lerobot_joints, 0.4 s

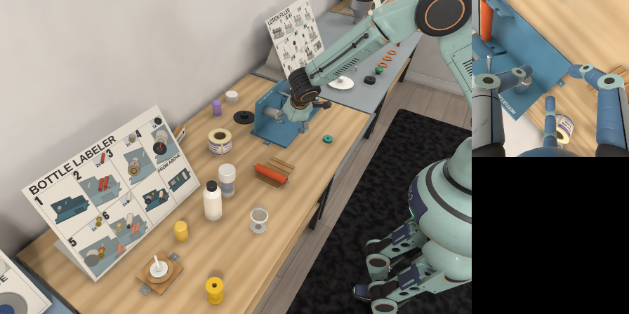R joints 5 32 103 -44 44 -43, 503 -171 136, 3 -50 -87, 33 83 -46, 59, tips 0 -37 146, 32 19 147, -33 19 146. Torso joints 316. Base. Camera 522 783 844, 14 -71 -69, -98 -20 1
{"j1.pos": 5.2, "j2.pos": 32.0, "j3.pos": 103.2, "j4.pos": -44.1, "j5.pos": 44.4, "j6.pos": -43.4, "grip.pos": 41, "thumb_x.pos": 0.0, "thumb_y.pos": -37.2, "thumb_z.pos": 146.4, "index_x.pos": 32.4, "index_y.pos": 18.8, "index_z.pos": 146.8, "middle_x.pos": -32.6, "middle_y.pos": 18.6, "middle_z.pos": 146.2, "t1.pos": 316.2, "forward.pos": 0.0, "left.pos": 0.0, "turn_left.pos": 0.0}

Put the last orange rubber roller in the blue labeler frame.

{"j1.pos": 1.2, "j2.pos": 34.3, "j3.pos": 99.6, "j4.pos": -25.0, "j5.pos": 39.7, "j6.pos": -50.6, "grip.pos": 42, "thumb_x.pos": 0.0, "thumb_y.pos": -37.9, "thumb_z.pos": 147.1, "index_x.pos": 32.5, "index_y.pos": 19.2, "index_z.pos": 146.8, "middle_x.pos": -32.8, "middle_y.pos": 18.6, "middle_z.pos": 146.2, "t1.pos": 316.2, "forward.pos": -0.2, "left.pos": 0.0, "turn_left.pos": 0.0}
